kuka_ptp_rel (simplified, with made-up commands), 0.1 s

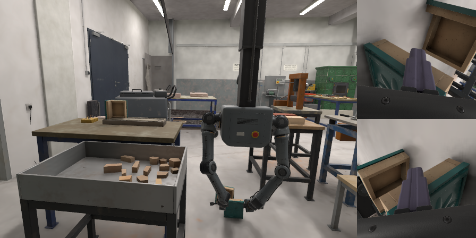R joints -20 8 -67 50 53 7 -52, 146 -87 111, 77 14 -62, -61 -10 -78, 0. L joints -30 3 -41 56 36 20 -70, 141 98 111, 78 -10 -62, 62 -8 78, 0. Torso joints 19. Base. Camera -1438 309 1141, 98 11 -18, 11 -99 1

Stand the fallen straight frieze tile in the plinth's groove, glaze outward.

R: PTP_REL {A1 -0.06, A2 -0.06, A3 -0.01, A4 -0.09, A5 0.05, A6 0.06, A7 0.02}
R: GRIP(0.1)
L: PTP_REL {A1 -0.07, A2 0.02, A3 0.00, A4 -0.01, A5 0.02, A6 0.05, A7 0.02}
SET_base({forward -0.6, left -3.4, turn_left 0.23})
